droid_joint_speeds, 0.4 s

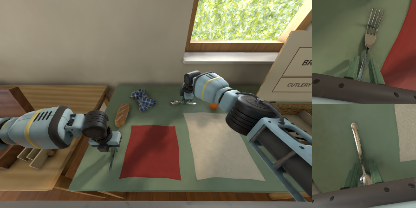R joints 103 10 -86 31 78 -71 -67, 719 -194 32, 19 0 -98, -98 0 -19, 25. L joints 103 50 -98 124 73 -80 -104, 390 206 27, 0 0 -100, 0 -100 0, 25. Torso joints 420. Base. Head 0 45. Camera 188 0 531, 71 0 -70, 0 -100 0

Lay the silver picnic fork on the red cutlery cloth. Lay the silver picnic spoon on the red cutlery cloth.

[-0.03, -0.06, 0.01, -0.14, 0.00, 0.04, -0.08, 0.77, -0.04, -0.01, -0.02, -0.02, -0.04, 0.03, 0.00, 0.78, 0.000, 0.000, 0.000, 0.000, 0.00, 0.00]
